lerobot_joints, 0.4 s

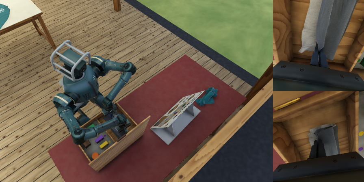R joints 102 28 -108 95 99 -77 -92, 476 -104 46, 1 1 -100, -41 -91 -1, 3. L joints 111 4 -111 114 -77 65 78, 303 -37 37, 0 0 -100, -41 -91 0, 5. Torso joints 289. Base. Camera 909 -561 1485, -31 48 -82, 86 50 -3
{"right_j1.pos": 102.0, "right_j2.pos": 28.4, "right_j3.pos": -107.9, "right_j4.pos": 94.9, "right_j5.pos": 99.5, "right_j6.pos": -76.6, "right_j7.pos": -92.1, "right_grip.pos": 3, "left_j1.pos": 111.3, "left_j2.pos": 4.3, "left_j3.pos": -111.2, "left_j4.pos": 113.5, "left_j5.pos": -76.7, "left_j6.pos": 64.7, "left_j7.pos": 78.2, "left_grip.pos": 5, "t1.pos": 288.8, "forward.pos": 0.0, "left.pos": 0.0, "turn_left.pos": 0.0}

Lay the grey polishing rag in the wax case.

{"right_j1.pos": 101.6, "right_j2.pos": 29.5, "right_j3.pos": -108.2, "right_j4.pos": 95.7, "right_j5.pos": 98.7, "right_j6.pos": -76.1, "right_j7.pos": -92.2, "right_grip.pos": 0, "left_j1.pos": 111.1, "left_j2.pos": 4.2, "left_j3.pos": -111.4, "left_j4.pos": 113.5, "left_j5.pos": -76.9, "left_j6.pos": 64.6, "left_j7.pos": 78.3, "left_grip.pos": 3, "t1.pos": 288.8, "forward.pos": 0.0, "left.pos": 0.1, "turn_left.pos": 0.0}
